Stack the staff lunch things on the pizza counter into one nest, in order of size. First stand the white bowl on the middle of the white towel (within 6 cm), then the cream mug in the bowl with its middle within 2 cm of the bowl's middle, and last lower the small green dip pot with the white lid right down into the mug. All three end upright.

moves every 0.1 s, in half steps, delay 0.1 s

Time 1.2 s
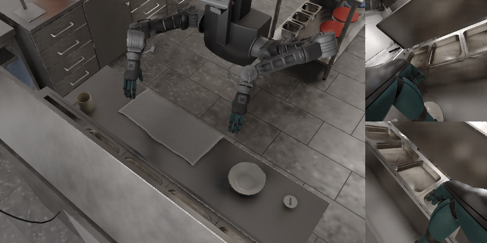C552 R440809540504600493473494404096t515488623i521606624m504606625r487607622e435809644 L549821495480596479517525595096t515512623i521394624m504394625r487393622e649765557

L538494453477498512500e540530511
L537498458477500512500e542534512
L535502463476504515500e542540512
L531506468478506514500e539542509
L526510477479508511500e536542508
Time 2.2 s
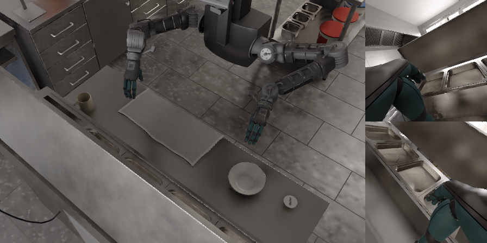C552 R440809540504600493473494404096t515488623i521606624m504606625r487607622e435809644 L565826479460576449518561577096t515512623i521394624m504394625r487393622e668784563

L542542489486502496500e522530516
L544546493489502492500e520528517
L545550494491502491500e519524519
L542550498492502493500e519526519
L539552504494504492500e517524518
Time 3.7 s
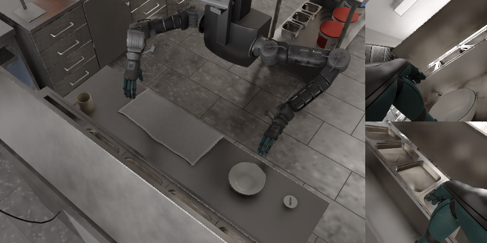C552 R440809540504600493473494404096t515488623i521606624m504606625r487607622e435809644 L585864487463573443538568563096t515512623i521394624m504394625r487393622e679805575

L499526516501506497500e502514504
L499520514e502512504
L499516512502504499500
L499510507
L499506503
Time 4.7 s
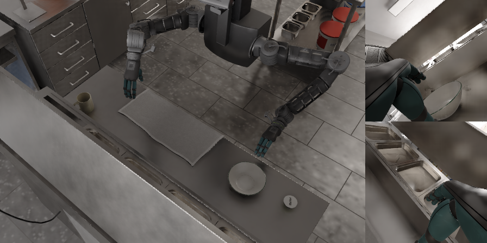C552 R440809540504600493473494404096t515488623i521606624m504606625r487607622e435809644 L584872489462574445542567562094t515508624i521399626m504399625r488398622e679808573

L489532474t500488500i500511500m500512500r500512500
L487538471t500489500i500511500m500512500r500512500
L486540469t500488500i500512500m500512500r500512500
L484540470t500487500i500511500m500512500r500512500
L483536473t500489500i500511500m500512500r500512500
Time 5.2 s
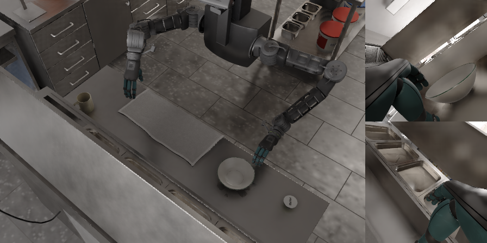C552 R440809540504600493473494404096t515488623i521606624m504606625r487607622e435809644 L580881482462574445542567561055t515488625i521419626m504418625r488418622e674813562

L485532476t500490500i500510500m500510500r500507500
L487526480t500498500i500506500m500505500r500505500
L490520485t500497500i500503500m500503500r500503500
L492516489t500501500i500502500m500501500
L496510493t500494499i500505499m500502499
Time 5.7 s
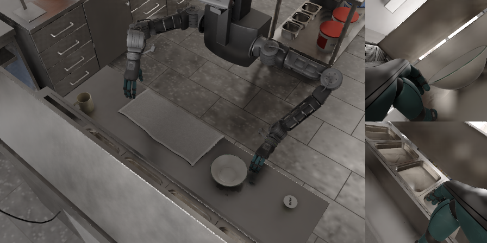C552 R440809540504600493473494404096t515488623i521606624m504606625r487607622e435809644 L577888477462574445542567561037t515480625i521428626m504428625r488427622e669816555

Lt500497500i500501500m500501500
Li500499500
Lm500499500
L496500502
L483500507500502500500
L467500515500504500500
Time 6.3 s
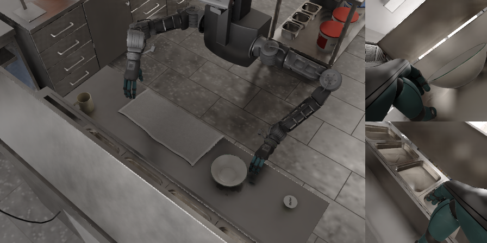C552 R440809540504600493473494404096t515488623i521606624m504606625r487607622e435809644 L575889477462574445542567561034t515478625i521429625m504428625r488428622e668816554

L452500521500506500500
L442500526500508500500
L439498526500510500500
L444498523500508500500
L456500519500506500500i500498500
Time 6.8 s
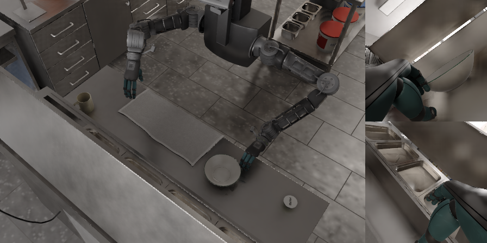C552 R440809540504600493473494404096t515488623i521606624m504606625r487607622e435809644 L563889483459574447546567558034t515478625i521430625m504428625r488428622e664819548

L467500515
L484500508500502500500i501498500
hold
L499500498i501498501
Li500498501
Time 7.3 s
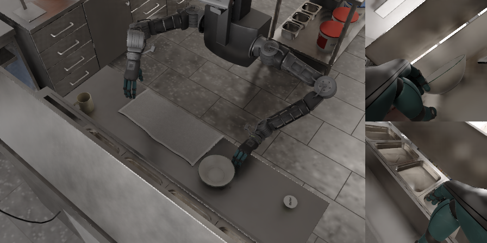C552 R440809540504600493473494404096t515488623i521606624m504606625r487607622e435809644 L557889485458574448548567557034t515478625i522429625m504428625r488428622e662820546

hold
hold
L482500500
L462500500i500499500
L444498500
L441498500
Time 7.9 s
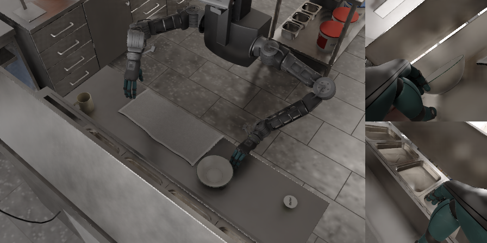C552 R441809540504600493473494404096t515488623i521606624m504606625r487607622e435809644 L552889485458574448548567557034t515478625i521429626m504428625r488428622e658822543

L450498499i500498500
L464500501
L479500500e484498486
Li500498500
hold
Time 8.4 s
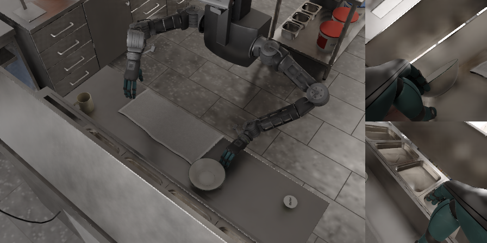C552 R440809540504600493473494404096t515488623i521606624m504606625r487607622e435809644 L542889486458574448548567557034t515478625i521429626m504428625r488428622e651823538

hold
Lt500494500i500504500m500504501r500505500
Li500505500
Li500505500m500505500r500505500
Lt500495500i500505500m500506500r500505500
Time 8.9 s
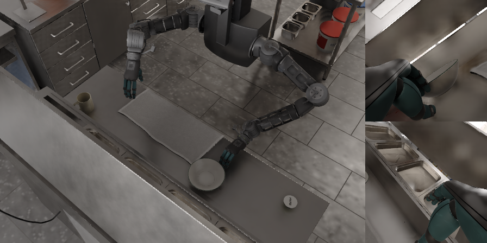C552 R440809540504600493473494404096t515488623i521606624m504606625r487607622e435809644 L542889485458574448548567557025t515472625i521432625m504432626r488433622e651823538

Lt500496500i500505500m500506500r500505500
Lt500496500i500505500m500505500r500505500
Lt500495500i500506500m500506500r500505500
Lt500495500i500506500m500506500r500505500
Lt500495500i500506500m500506500r500505500
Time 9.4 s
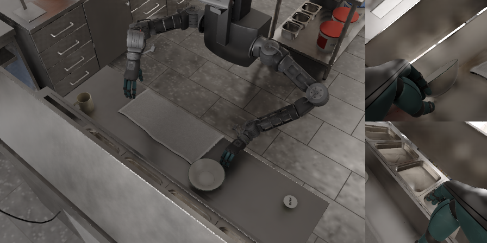C552 R440809540504600493473494404096t515488623i521606624m504606625r487607622e435809644 L542889485458575448548567557009t515465625i521441626m504442626r488440622e651823538

Lt500495500i500506500m500506500r500505500
Lt499495500i500506500m500506500r500505500
Lt499495500i500506500r500505500
L500496500t500495499i500504499m500503499r500504500
L500478500t502483494i499511496m500505497
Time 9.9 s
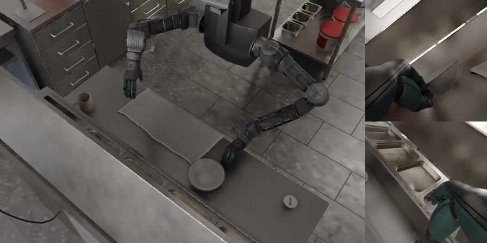C552 R440809540504600493473494404096t515488623i521606624m504606625r487607622e435809644 L542888485458575448548567557000t515459625i521448626m504449626r488448622e652823538

L500456500t503475489i498515493m500507496
L500436500t503479490i499513494
L500424500t502490496i501508497m501502499
L501426502t502499499i503503499m501500500
L501436502t501500499
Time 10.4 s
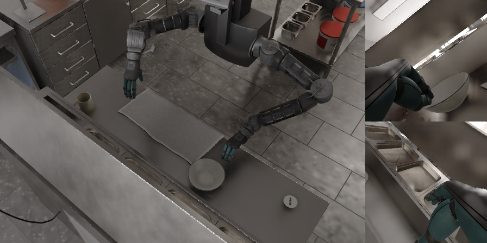C552 R440809540504600493473494404096t515488623i521606624m504606625r487607622e435809644 L542872486458575448548567557000t514456624i522448626m504450625r488449622e657819542

L498462501
hold
hold
hold
L488518511498498501500
L475538520498496501500t500503501i500496501m500495501r500495500
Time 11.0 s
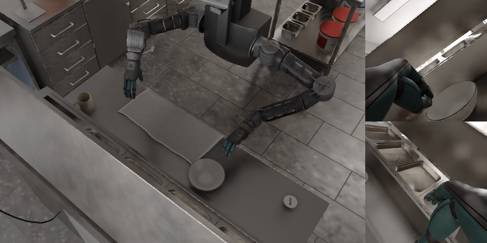C552 R440809540504600493473494404096t515488623i521606624m504606625r487607622e435809644 L542867486458574448547567557000t515458623i522449625m504450625r488449622e657819542

L460558514501494502500t500513501i500486502m500485502r500486501
L456568498501492502500t500520501i500481501m500482501r500482500
L461568478500492500500t500517500i500485499m500487499r500488499e433524459
L468560465500492500500i500491499m500491499r500491499
L475546466500494500500
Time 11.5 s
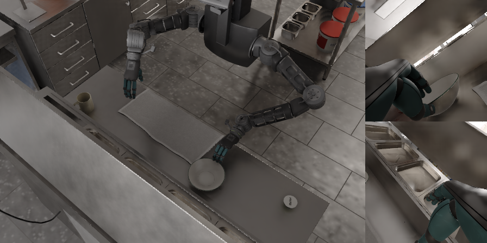C552 R440809540504600493473494404096t515488623i521606624m504606625r487607622e435809644 L532884485461574446543567560030t514477624i522430626m504432625r487432621e642825532

L482534475
L493518486t501500500i499500499
hold
hold
hold
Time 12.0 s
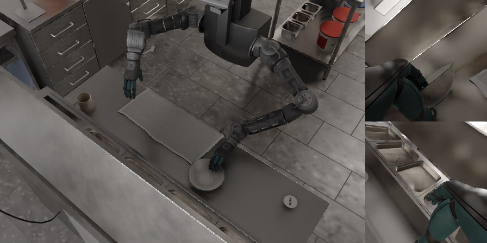C552 R440809540504600493473494404096t515488623i521606624m504606625r487607622e435809644 L529890481462574445542567561035t515478624i521428625m504429625r487428621e638827530

Lt500496500i500504500m500505500r500505500
hold
Lt500496500m500505500r500505500
Lt500497500i500504500m500505500r500505500
Lt500497500i500504500m500505500r500505500
Lt500497500i500504500m500505500r500505500
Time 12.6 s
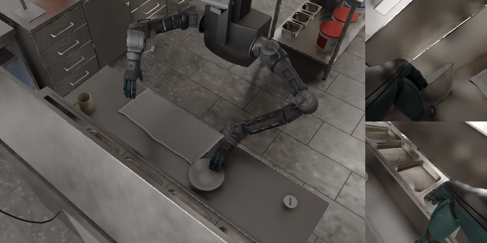C552 R440809540504600493473494404096t515488623i521606624m504606625r487607622e435809644 L529890481462574445542567561024t516473624i521434625m504436625r487435621e638827530

Lt499497500i500504500m500505500r500505500
Lt499497500i500504500m500505500r500505500
Lt500496500i500504500m500505500r500505500
Lt500496500i500504500m500505500r500505500
Lt500496500i500504500m500505500r500505500
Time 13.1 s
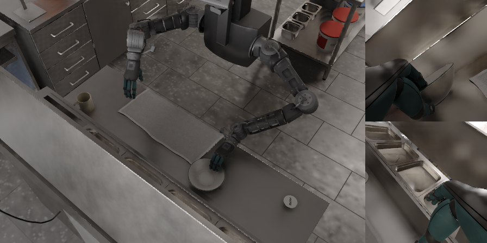C552 R440809540504600493473494404096t515488623i521606624m504606625r487607622e435809644 L529890481462574445542567561012t515469624i521440625m504443625r487443622e638827530

Lt500496500i500504500m500505500r500505500
Lt500501500i500504500m500504500r500501500
L500500500500498500500i500505500r500500499
Li500505500m500500499
Lt501493499i500502499m500503499r500502499
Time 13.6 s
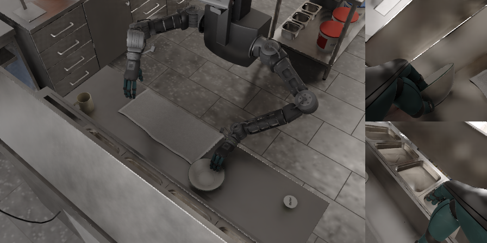C552 R440809540504600493473494404096t515488623i521606624m504606625r487607622e435809644 L529889481462574445542567561006t515468624i521446625m504448626r487445622e638827530

Lt502479493i499509495m500507496
Lt504467486i499515492m501511495r501504498
L500498500t504465482i499515492m501513493r501506497
L500478500500500500500m501514493
L502456499i499515492r501505498
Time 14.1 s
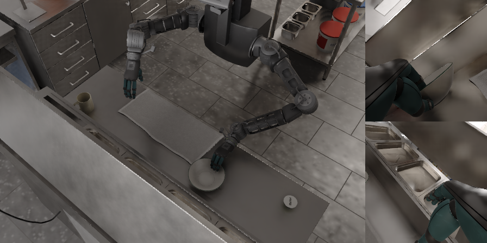C552 R440809540504600493473494404096t515488623i521606624m504606625r487607622e435809644 L528889481462574445542567561000t515463623i521451623m505449626r487446621e638827530

L500434500t504467483m500514492
L502424499i498518491
L500422500
L500432500e517478507
L498456501e508482502
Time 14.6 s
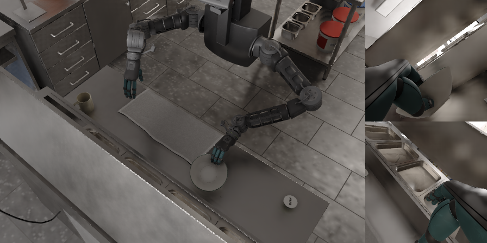C552 R440809540504600493473494404096t515488623i521606624m504606625r487607622e435809644 L529872481462575445542567562000t517462623i520449624m505451625r488450620e644821533

Lt501468484i500520489
L500498500
hold
hold
hold
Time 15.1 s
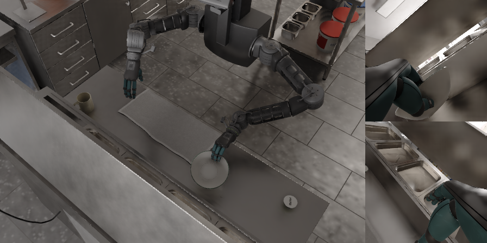C552 R440809540504600493473494404096t515488623i521606624m504606625r487607622e435809644 L529868481462575445542567562000t517462623i519449624m505451625r488450620e644820533

hold
L499496498
hold
L499496498496500502500t500469484
hold
hold
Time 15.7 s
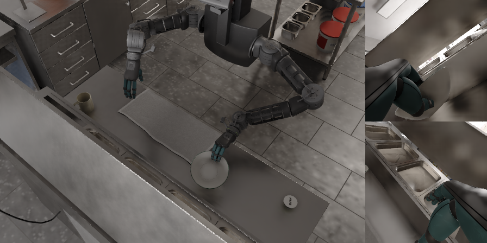C552 R440809540504600493473494404096t515488623i521606624m504606625r487607622e435809644 L529868481462574444542567561000t516462623i519449624m505451625r488450620e644820533

L491498521500508500500
L479498545500514500500
L470498563498522501500
L464500573498528501500
L462498579498532501500
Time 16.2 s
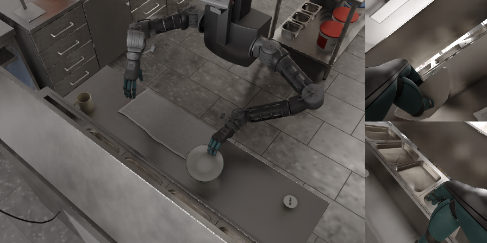C552 R440809540504600493473494404096t515488623i521606624m504606625r487607622e435809644 L522868493454574451551567554000t516462623i519449624m505451625r488450620e644821533

L460498582498536501500
L459498581500536500500t499469485i500520490e494498497
L462498577500536500500e493494495
L462496574498538501500
L464498573498538501500
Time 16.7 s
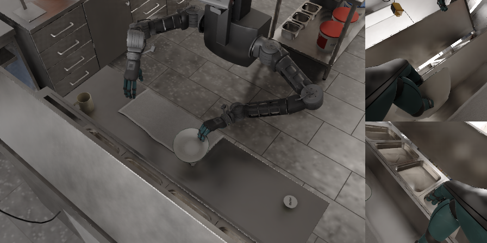C552 R440809540504600493473494404096t515488623i521606624m504606625r487607622e435809644 L511868515441574468566567534000t516463623i520449624m505451625r488450620e643821532

L463498576500536500500
L463498576500536500500
L462496577498536501500
L460498578498536501500
L455506582500536500500e454508481
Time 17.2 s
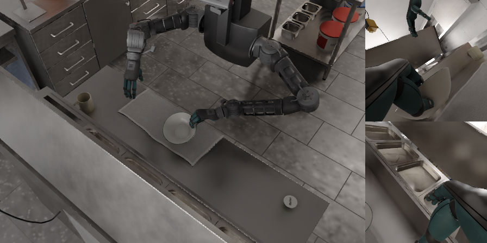C552 R440809540504600493473494404096t515488623i521606624m504606625r487607622e435809644 L501868537434575489574567510000t516463623i520449624m505451625r488450620e636823529

L455520582501534502500e448520482
L462542570501528502500e454544490
L473562553500520500500e466562500
L485568531498510501500e480566509
L493562513499504503500t498469484m501511493r500502499e491560514
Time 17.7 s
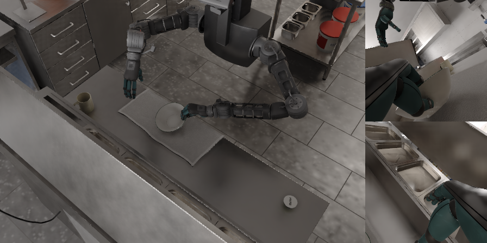C552 R440809540504600493473494404096t515488623i521606624m504606625r487607622e436809644 L492881554434575504575566494000t516463623i520449624m505451625r488449620e625834527

L499550503
L500540500
L500524500
hold
hold
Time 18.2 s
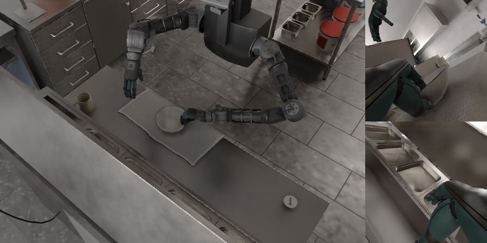C552 R440809540504600493473494404096t515488623i521606624m504606625r487607622e435809644 L492889554433574504573568493000t515464623i520451624m502451624r488450619e626842530

hold
Lt499483494i500509496m502506497r500501500
Lt501500500i500501500m500501500r500501500
L500504500503500496500t500502500i500498500m500498500r500498500
Lt500503500i500496500m499496500r500495500
Lt499508499i500486501m498484499r500492500
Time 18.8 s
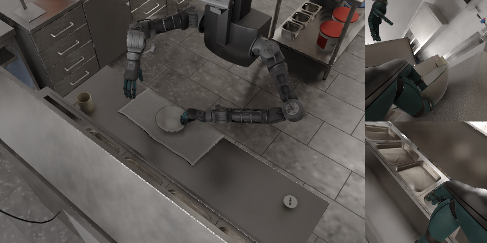C552 R440809540504600493473494404096t515488623i521606624m504606625r487607622e435809644 L492889554434575505574567494003t515467624i520448624m502449625r488448619e625841529

Lt499514500i500480501m499483500r500489501
Lt500508500m501484500r499486502
Lt500503501i501493501m502493501r500489502
Lt500499501m503498501r500493501
Li501501500
